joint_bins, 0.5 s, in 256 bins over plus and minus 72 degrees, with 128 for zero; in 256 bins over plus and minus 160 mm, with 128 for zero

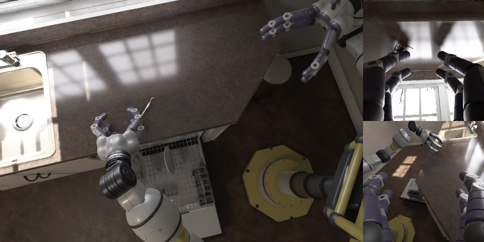R joints 47 49 0 126 100 -82 99, 597 -284 1133, 43 81 -40, 83 -53 -18, 202, tips 29 -117 235, 29 116 235, -29 116 235, -29 -116 235. L joints 79 22 -45 56 -104 70 62, 1089 205 960, 52 -56 -65, 76 65 5, 78, tips 29 53 235, 29 -51 234, -29 -53 234, -29 53 235. Torso joints 453. Camera 756 275 1892, 10 -19 -98, -89 -45 0

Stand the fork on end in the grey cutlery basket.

128 128 128 128 128 128 128 255 128 128 128 128 128 128 128 128 128 128 128 128 122 133 130 145 125 130 137 106 128 128 128 128 126 129 128 128 128 128 128 128 129
